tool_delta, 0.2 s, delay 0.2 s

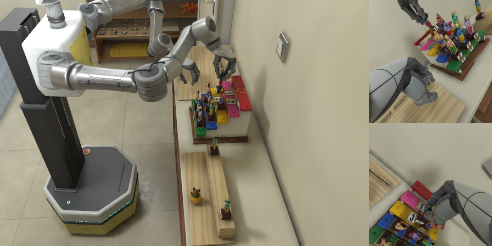R 173 789 1147, -9 99 -14, 99 10 7, 6, tips 16 38 134, 25 59 136, 7 61 135, -11 54 131. L 34 944 1313, 20 98 -7, -92 21 34, 27, tips 15 -29 134, 25 -72 135, 6 -73 135, -11 -73 131. Base. Camera 1045, 1 68 73, 100 -1 0

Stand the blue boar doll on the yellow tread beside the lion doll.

R501501507502504506494t499512496i499493498m500495498r500500500 L500500500500500500499t500501500i500501500m500501500 B500500500
